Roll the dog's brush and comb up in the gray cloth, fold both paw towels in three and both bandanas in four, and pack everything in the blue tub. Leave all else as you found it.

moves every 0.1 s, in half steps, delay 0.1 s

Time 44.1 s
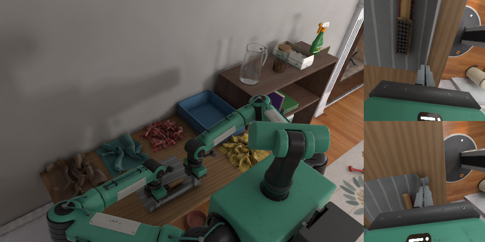C541 R526781461506599491557489419002e599710515 L484780432506599492558490419002e424703366

R490488515488500492500 L490488515488500494500
R490488515485500490500 L490490515485500490500
R490490515485500490500 L490492515485500490500
R490492515485500490500 L492492516485500490500e508498524
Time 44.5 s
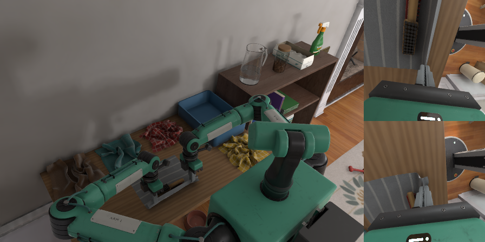C541 R524779464512598484556480420002e598710515 L481778435511598484557481420002e425702369

R490494515485500490500 L492492516485500490500
R490494515485500490500e484502496 L491492518485500490500
R490496515487500491500 L490496515487500491500
R488498514487500491500 L490498515487500491500
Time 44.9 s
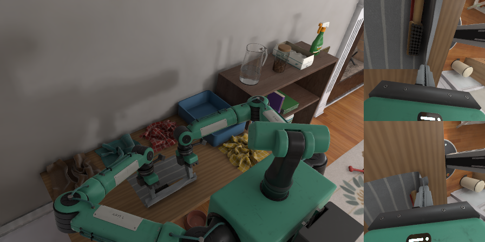C541 R521777468520594472554465423002e596710515 L479776439520594472555466424002e427703374

R488502514485500490500 L492500516485500490500
R488502514485500490500 L492502516485500490500
R491504513485500490500 L492506516485500490500
R489506512487500491500 L492508516487500491500
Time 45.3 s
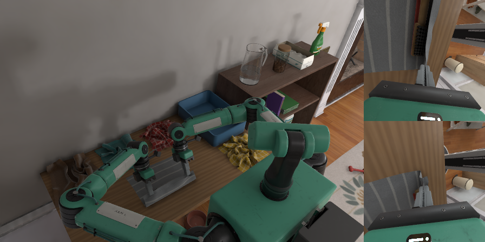C541 R518777472527588462551453428002e593713513 L476776443527589462552454428002e429705379

R489508512487500491500 L493508514487500491500
R489510512487500491500 L493508514487500491500
R490512511487500491500 L494512512487500491500
R491512509488500492500 L495514513488500494500
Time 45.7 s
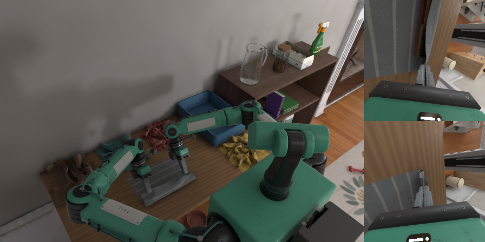C541 R516779475533582453547443433002e588716512 L474778446533582453548443433002e432708385

R494510508492500494500 L497510510491500495500
R498506504496500495500 L498506504495500497500
R500502500496500498500 L500502500
R501500498 L501500498498500499500
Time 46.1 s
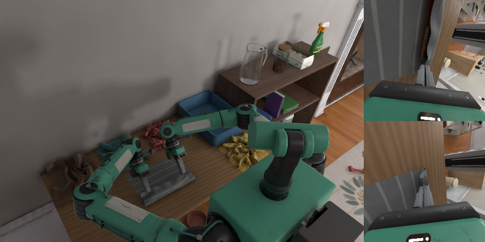C541 R514782477537577448544436437002e585719510 L473781449537577448545436437002e435712389

hold
hold
hold
R501498498500500500520 L503498499500500500520
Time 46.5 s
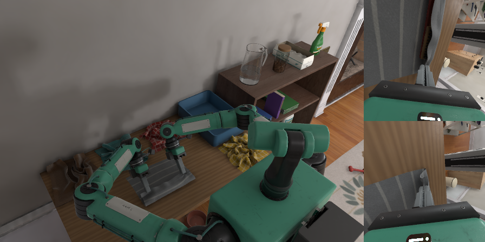C541 R514782477537576447544435438002e584719509 L473781449537577447545436438002e435712390

hold
L501498498
hold
hold
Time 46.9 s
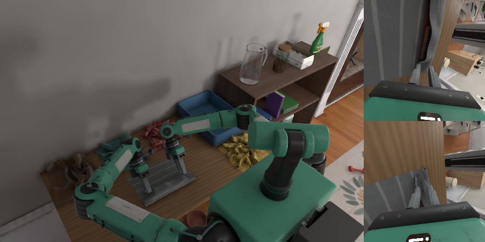C541 R514782477537576447544435438022e584719509 L473781449537577447545436438022e435712390

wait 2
R499498502502500501500 L499498502502500501500
R496496507 L496496507e504492509
R491494513504498502500e486488497 L491494513504500502500
R488492519505498503500 L488490519505500503500
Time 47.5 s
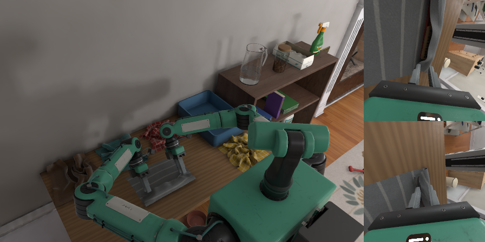C541 R513782477537577448544436437022e584719509 L473781449537577448545436438022e435711390

R487488520511500505500 L486488522509500505500
R486488522513500509500 L485488521514500507500
R485484524520500515500 L485486521520500513500
R487482525523500516500 L482484522523500516500
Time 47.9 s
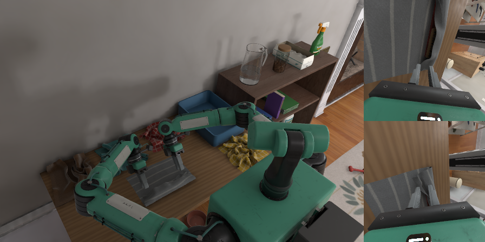C541 R510780482534581453547442434022e583715510 L469779454534581453547442434022e435709391

R489480526525500517500 L479480523525500517500
R485480528525500517500 L479478523527498518500
R484482528527500518500 L481482524527500518500
R484482528527500518505e508472506 L480482526525500517505
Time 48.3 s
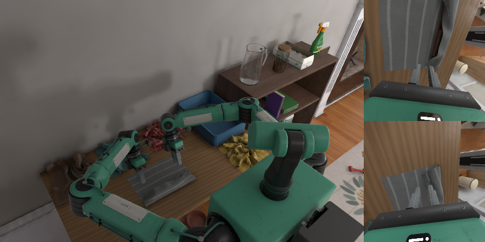C541 R507776488523592468554460425022e586710512 L465775459523592468554461425022e433704387

R484482528525500517500e512470506 L480482526525500517500
R484482528525500517500 L483482525527500518500e493478487
R485482526525500517500 L483482525527500518500e493478487
R483482525525500517503 L483484525526500515503e494482490
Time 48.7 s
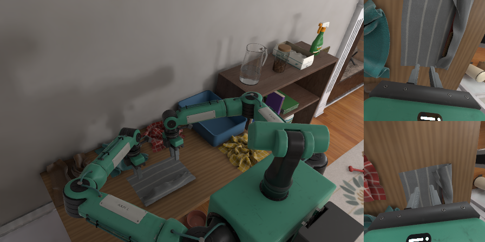C541 R503773494511598486557482420027e588703513 L460772464510598486557482420027e431699384

R488488519520500515500 L485488520519500512500
R491490513512500511500 L491490513512500508500
hold
R500498500
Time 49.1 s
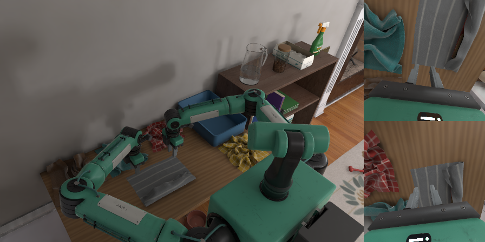C541 R500770498500600500558500419030e590701514 L457770469501600500558499419030e430696382

L501498498
hold
R502500501 L500498500
R501508507 L495508506
R500520518500502500500 L488520514
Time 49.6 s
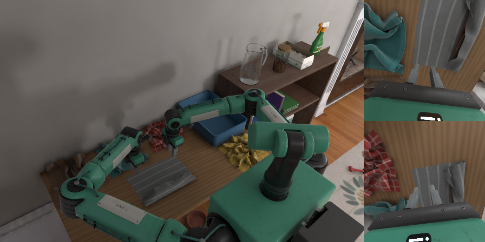C541 R500770499500600500558500419030e590701514 L457770469500600500558500419030e430696382

R496534529 L482534522
R494542538500502500496 L478542529502502501496
R494544533 L480544526
R496540525502502501500 L485540517502502501500
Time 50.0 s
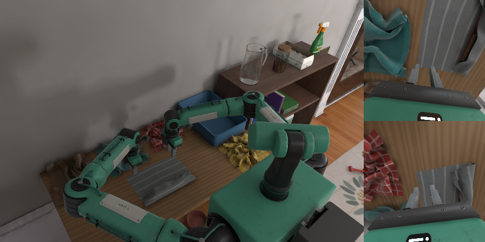C541 R499777504500600500557500418026e589704514 L453776474500600500558500418026e431700385

R499534511502502501500 L494534508
R501530503 L499532502
R500526500e491510495 L501528498
R501524498 L501524498
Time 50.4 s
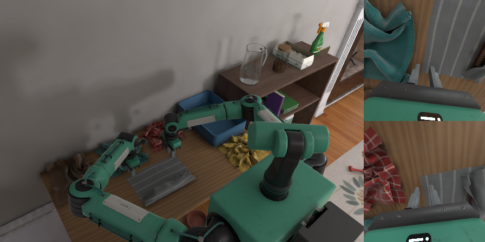C541 R498785508500600500557500418026e588709513 L451785476500600501557500418026e433705387

R501516498 L501516498
R501510498 L501510498
R501502498
hold
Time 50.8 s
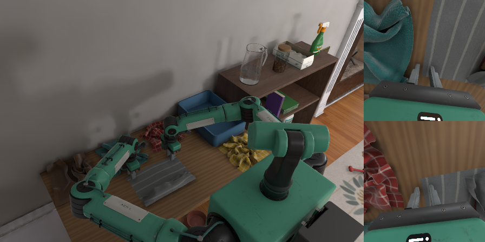C541 R498790508500600500557500418026e588710512 L451789476500600501557500418026e433707388

R503498499
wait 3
L501500498
R501502498 L501502498
R501504498 L501504498
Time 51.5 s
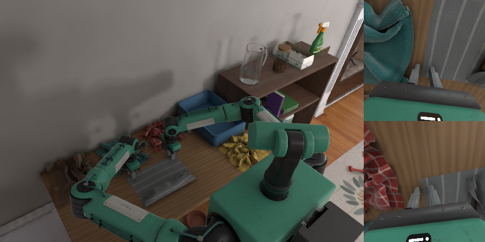C541 R498790508500600500557500418026e588710512 L451789476500600501557501418026e433707388

R501506498 L503504499
R503506499 L503506499
R503506499
hold
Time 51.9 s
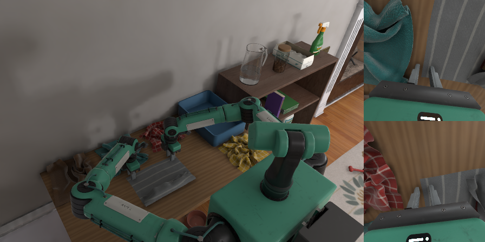C541 R498790508500600500557501418026e588711512 L451789476500600501557501418026e434708388

hold
R503508499500500500496 L501506498500502500496
R504506497 L504506497
R505506496500500500496 L505506496500500500495
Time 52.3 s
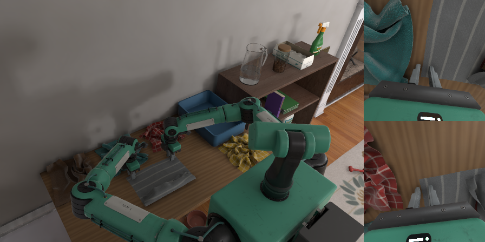C541 R498791508500600500557500418022e587711512 L451789476500600500556500417022e434708388

R505506494 L505504494
R505506494501500498494 L505504494500500500495
R505506494 L505506494
R505504494500500500497 L504506493500500500497
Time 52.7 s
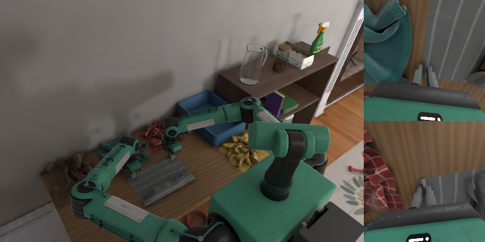C541 R498791507500600500556500417012e588711512 L451789476500600500557500418012e433708388

R505504494 L505504491
R505506496500500500497 L504506493500500500497
R505506494 L504506493
R506506492 L504506493500500500495
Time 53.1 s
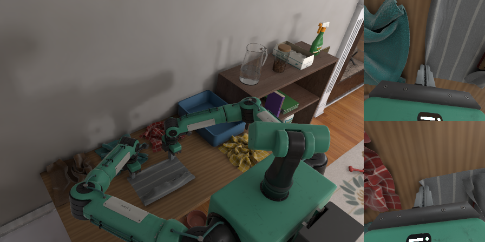C541 R499791507500600500556500417002e588711512 L452789475500600501557500418002e433708387

L505506491
R505506494500500500500
L503504495
hold
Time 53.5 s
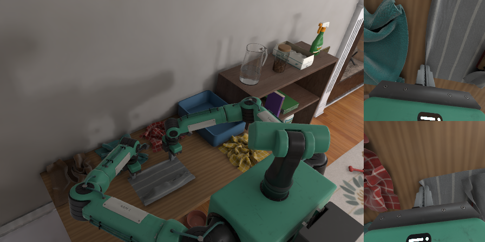C541 R500791506500600500556500417002e589711513 L452789474500600501557501418002e433708387

L502506496
R502504496
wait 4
R504496497 L503498495
R505488496 L504490493
R505472491 L505474491
R508460488 L507460490
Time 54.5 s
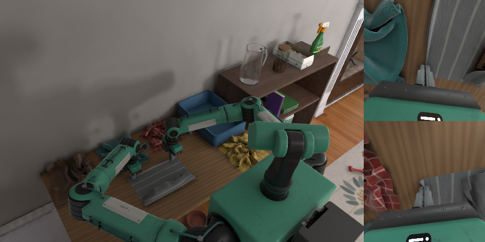C541 R500790505500600500556500417002e589711513 L452789474500600500557500418002e432707386

R511456488 L510456489
R511460488 L512460486497500501500
R509462487 L510462485499500502500
R511462483502500501500 L510464485
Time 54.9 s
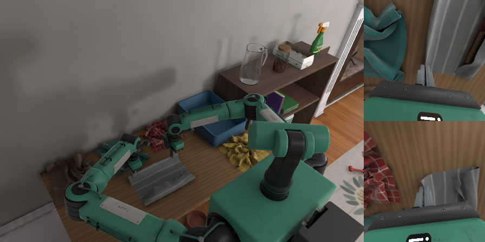C541 R501782503500600500556500417002e591707514 L454781472500600500557500418002e431703384

R513462480504500502500 L512464481504500502500e494478490
R514464478504500502500 L514464478
R516464477504500502500 L515464476504500502500
R518468473504500502500 L517468475504500502500
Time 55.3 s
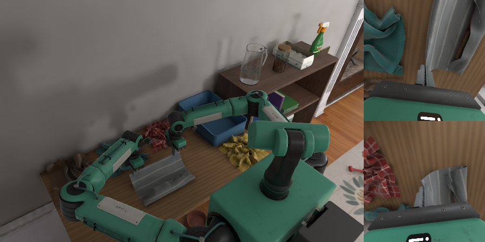C541 R504774500499600502556502417002e594703515 L456773468498600502557502418002e429698380

R518470473505500503500e512480504 L518468473505500503500
R518472473e512478504 L519470472
R519474472503500504500 L520474470503500504500
R520478470504500505500 L519478472504500505500
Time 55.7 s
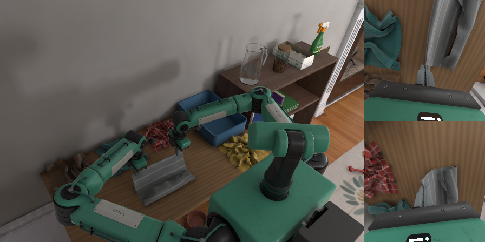C541 R507768494497600505556506417002e597698516 L460767463497600505556506418002e427696375

R522480471505500503500 L522480471505500503500e495484484
R523480469505500503500 L521480468505500503500
R522482466505500503500 L522480466505500503500
R523484464507498504500 L523484464505500503500
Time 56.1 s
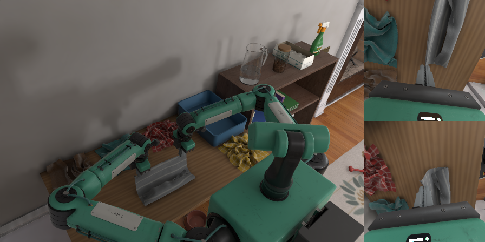C541 R511763488494599509556511418002e600696517 L464762457494599508556510418002e426692371

R525486465507498504500 L523486464506500505500
R525490465505500503500 L523490464506500505500
R524494467504502505500 L522494466506500505500
R524498467506500505500 L524498467507500504500
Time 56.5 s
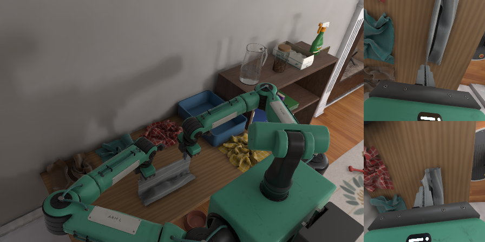C541 R516760481491599513556516419002e602694517 L469760450491599513556516419002e424691366

R524502467509500505500 L525502465509500505500
R525506465509500505500 L523504464508500506500
R523508464508500506500 L523508464508500506500
R524510467508500506500 L522510466508500506500e497500489
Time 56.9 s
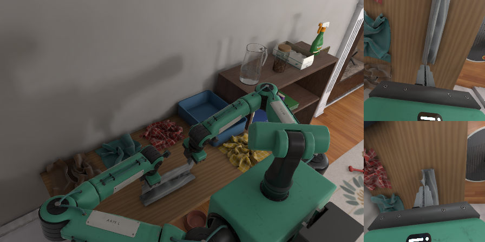C541 R520761475488598518555522419002e602694517 L473760444488598518555522420002e423692362

R523512469511500505500 L520512470510500507500
R519516472511500505500 L519514472510500507500
R518520473510500507500 L519520472511500505500
R517524475512500508500 L517524475510500507500
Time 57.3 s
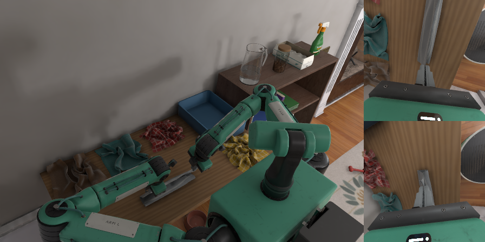C541 R525763469483595525554530421002e601696517 L477762437483595524554530421002e423693359

R517528475512500506500 L516528477512500508500
R515532479512500506500e476522494 L515532479512500508500
R514532482512500508500e480522494 L513532480512500508500
R512532481512500508500e479528494 L511532483513500509500
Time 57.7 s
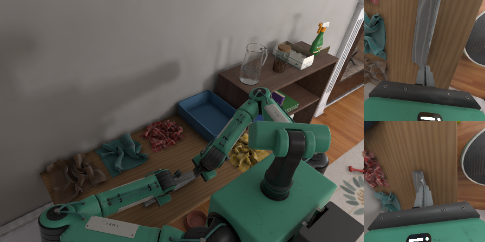C541 R528770463478592534552540425002e597700516 L481769432477592533552540424002e422698359

R512532486513500509500e478532491 L510532485515500510500
R509534487515500510500e475532492 L509534487515500510500
R506534492517500511500 L507534490515500510500
R505536496515500510500 L505536494515500510500
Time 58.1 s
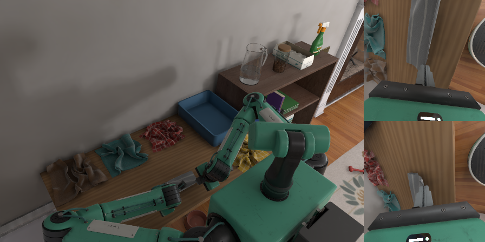C541 R530777460471586542549551429002e592707514 L483776429471586542549551429002e423706359

R502536501515500510500 L503536499515502510500
R500536504513500509500 L498534504513500509500
R497528505510500507500 L495526504510500507500e505522503
R498516504507500504500 L498516504506500505500e502510505
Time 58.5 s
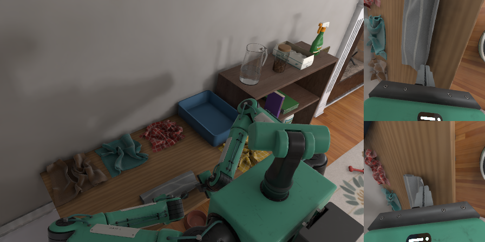C541 R530785460465579551545562435002e588714512 L483784429465579550545561434002e424715359

R501506503 L502508501
L500502500502500501500
L500498500
hold
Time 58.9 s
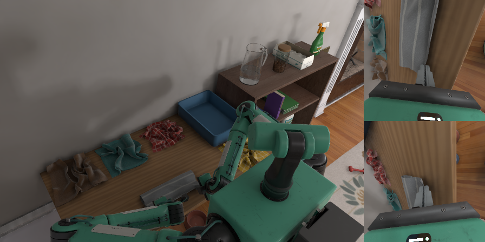C541 R530787461464577553544564437002e587716511 L483787429464577553543564436002e425716360

hold
hold
R503500499
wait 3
R503498499499500502514 L503498499500500500514
hold
hold
